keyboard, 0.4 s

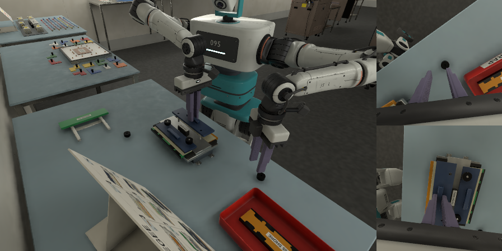R 17 456 686, 0 100 0, -80 0 -60, 13. L 216 499 488, -1 100 1, 21 1 -98, 40. Base. Camera 1404, 0 59 81, 100 0 0

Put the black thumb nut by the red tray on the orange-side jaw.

R> f2 s1 x13 L> d13 f4 s15 q4
